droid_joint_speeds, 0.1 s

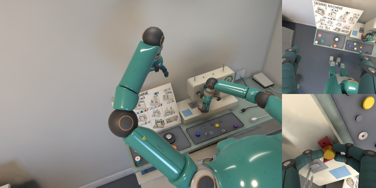R joints 72 36 -50 64 69 -82 -114, 602 -151 74, 10 14 -99, -87 50 -2, 20, tips 0 -20 130, 12 17 132, -12 17 131. L joints 150 70 -91 83 -62 110 -36, 423 230 601, 27 6 -96, 14 -99 -3, 126, tips 0 75 145, 12 -74 147, -12 -74 147. Torso joints 473. Base. Camera -246 401 1136, 75 -13 -65, -30 -94 -17

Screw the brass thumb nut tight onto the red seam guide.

[-0.09, -0.09, 0.11, 0.23, -0.54, -0.18, 2.42, 0.97, 0.000, 0.019, -0.007, 0.000, -0.019, -0.009, 0.000, -0.021, -0.005, 0.00, 0.01, 0.00, 0.01, 0.00, 0.00, 0.00, 0.00, 0.000, 0.000, 0.000, 0.000, 0.000, 0.000, 0.000, 0.000, 0.000, 0.001, 0.000, 0.000, 0.00]
